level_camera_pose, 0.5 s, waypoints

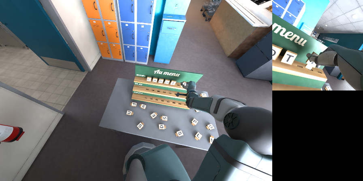R 408 614 433, 9 82 57, 48 -54 69, 0, tips 56 53 114, 21 42 64, 6 49 120. Base. Head 70 58. Camera 828, 0 84 54, 100 0 0
R602653358509582557548446569000t500500500i500500500m500500500 B500500500 E500500

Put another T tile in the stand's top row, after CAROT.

R598655363513578561540439569000t496502501m500499500
